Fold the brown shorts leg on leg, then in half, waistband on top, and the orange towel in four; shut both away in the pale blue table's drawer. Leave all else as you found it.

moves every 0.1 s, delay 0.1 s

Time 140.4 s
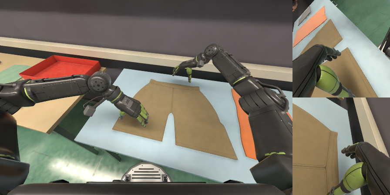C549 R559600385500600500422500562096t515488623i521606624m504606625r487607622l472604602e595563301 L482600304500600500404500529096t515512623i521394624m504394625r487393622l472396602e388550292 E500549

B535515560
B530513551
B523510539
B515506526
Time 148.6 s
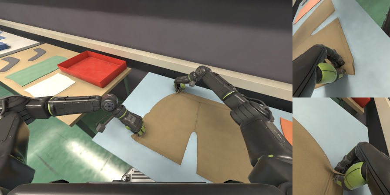C549 R557628382500600500420500559003t516527624i521545624m504545625r488547622l473548609e594576298 L483627302501600500406501535008t515450623i521427625m504427625r487438621l472435610e391564293 E500549

hold
Rt500511498 Lt500496498i500504499
Rt501523493i498490495m501495497 L499502499t502485493i500510498m500507499
Rt503536485i497483491m501491495 Lt504472484i500517496m500511497
R499502499t504540481i497480489m501490494 Lt505470480i500519494m500512496
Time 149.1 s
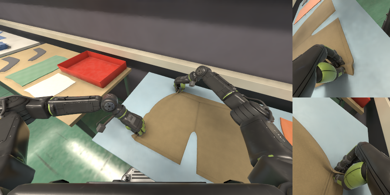C549 R557628382500600500420500560002t516529624i521545624m505545625r488547622l473548609e595576298 L483627302501600500406501535001t516445621i521430625m504428625r488437621l472431609e391564293 E500549

hold
Rt504539481 Lt504470481i499521494m501513497r499497501l500501500
Rt504540481
R500501499
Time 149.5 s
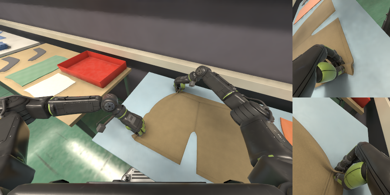C549 R556628382500600500420500559000t516530624i521545624m504546625r488547622l473548609e595576298 L483627302501600500406501535000t516443621i520429625m504428625r488438621l472431609e391564293 E500549

Rt504540480 Lt505471480i500521494
Lm500513496l500501500
hold
L498501499
R500499498 L499498498
R501495498 L499495498
R502489497 L501489498
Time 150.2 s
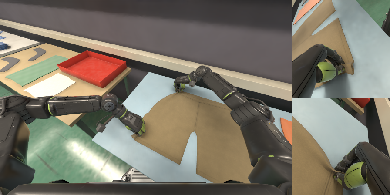C549 R557628382500600500420500559000t516531624i521546624m504546625r488547622l473548609e595576298 L483626301500600500406500535000t516443621i520429625m504429625r487437621l472432609e391564293 E500549

R503483497 L502484497
R504480497 L502482496501501501500
R504481497 L501482497
R503485497 L501485498
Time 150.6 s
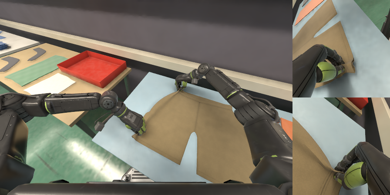C549 R558621381500600500420500559000t516531624i521546624m504546625r488547622l473548609e598573297 L484619300499600501406499535000t516443621i520429625m504430625r487436621l472432609e391560294 E500549

R501488498 L501489498
R500492499 L501493498
hold
hold
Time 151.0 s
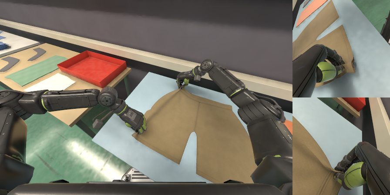C549 R559617380500600500420500559000t516531624i521546624m504546625r488547622l473548609e599572296 L484616300499600501407499535000t516443621i520429625m504430625r487436621l472432609e391559294 E500549

hold
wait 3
R502496498501500501500 L502495498501500501500
R504492496502500502500 L505489496502500502500
R508488495502499504500 L509483495504501503500
